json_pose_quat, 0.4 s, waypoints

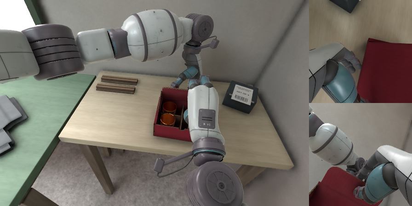R 620 -152 223, 88 23 -42, 41 11 91, 8, tips 22 44 153, 30 73 155, 6 71 154. L 737 -97 99, -67 32 -67, -52 44 73, 87, tips 21 -4 153, 30 -112 155, 6 -112 154. Base. Camera 251 -167 522, 67 24 -70, 37 -93 3
{"right": {"position": [0.620, -0.152, 0.223], "rotation": [0.329, 0.515, 0.668, 0.426], "gripper": 0.008, "thumb": [0.022, 0.044, 0.153], "index": [0.030, 0.073, 0.155], "middle": [0.006, 0.071, 0.154]}, "left": {"position": [0.737, -0.097, 0.099], "rotation": [0.249, 0.420, -0.811, -0.323], "gripper": 0.087, "thumb": [0.021, -0.004, 0.153], "index": [0.030, -0.112, 0.155], "middle": [0.006, -0.112, 0.154]}, "base": [0.000, 0.000, 0.000]}

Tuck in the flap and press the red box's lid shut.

{"right": {"position": [0.619, -0.152, 0.223], "rotation": [0.357, 0.495, 0.640, 0.466], "gripper": 0.000, "thumb": [0.022, 0.047, 0.154], "index": [0.030, 0.069, 0.155], "middle": [0.006, 0.068, 0.155]}, "left": {"position": [0.738, -0.098, 0.100], "rotation": [0.244, 0.406, -0.815, -0.333], "thumb": [0.021, -0.005, 0.153]}}
